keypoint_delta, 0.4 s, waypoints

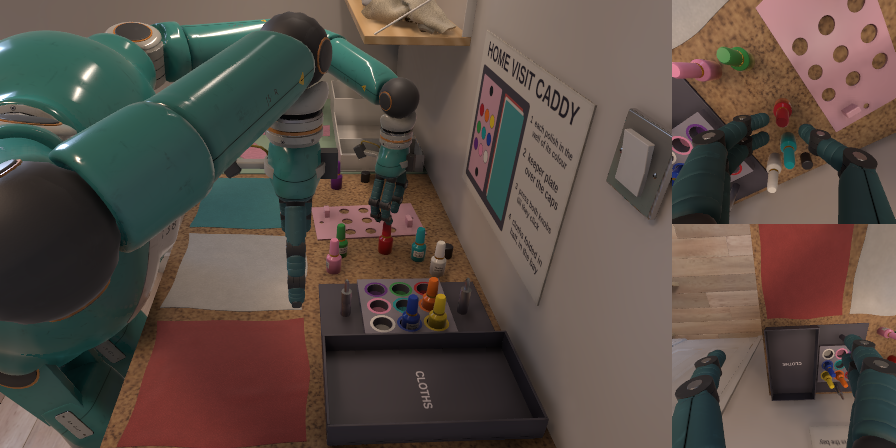R -37 360 522, 0 100 0, -7 0 100, 126, tips 0 -75 146, 12 74 147, -12 74 147. L 123 534 933, 1 100 0, 52 0 86, 32, tips 0 25 146, 12 -24 147, -12 -24 146. Base. Camera 1411, 1 52 85, 100 -3 0

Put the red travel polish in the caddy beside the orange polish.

R500500500 L500527502504501505499501497t500500500i500500500m500500500 B500500500
